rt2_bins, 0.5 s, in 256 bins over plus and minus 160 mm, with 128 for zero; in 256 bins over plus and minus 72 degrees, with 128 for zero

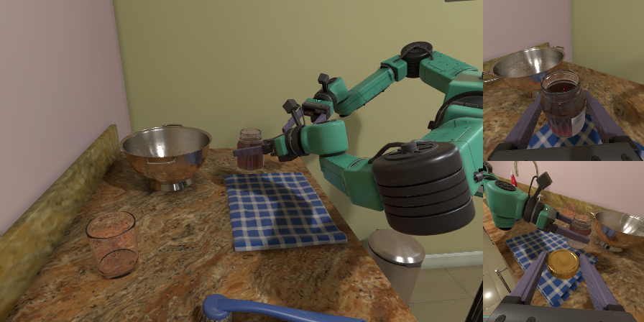R 447 101 141, 4 93 -37, 100 -4 0, 58. L 511 240 115, 94 0 -35, 0 -100 0, 69. Camera 67 819 401, 57 -71 -40, -78 -63 1

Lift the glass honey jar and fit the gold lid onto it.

0 165 88 167 128 128 124 101 126 29 124 128 128 93 70
